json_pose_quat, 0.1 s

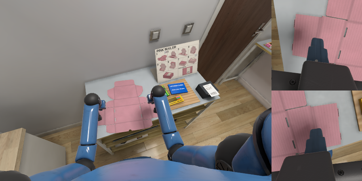R 507 -192 117, 26 -3 -97, 0 -100 3, 0. L 507 180 115, 26 3 -97, 0 -100 -4, 0. Base. Head -8 56. Camera 99 -10 887, 56 -8 -82, -14 -99 0
{"right": {"position": [0.507, -0.192, 0.117], "rotation": [0.016, 0.991, 0.003, 0.130], "gripper": 0.000}, "left": {"position": [0.507, 0.180, 0.115], "rotation": [0.018, -0.991, 0.004, -0.130], "gripper": 0.000}, "base": [0.000, 0.000, 0.000], "head": [-0.141, 0.970]}

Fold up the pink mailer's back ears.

{"right": {"position": [0.543, -0.192, 0.083], "rotation": [0.016, 0.991, 0.003, 0.131]}, "left": {"position": [0.544, 0.182, 0.083]}}
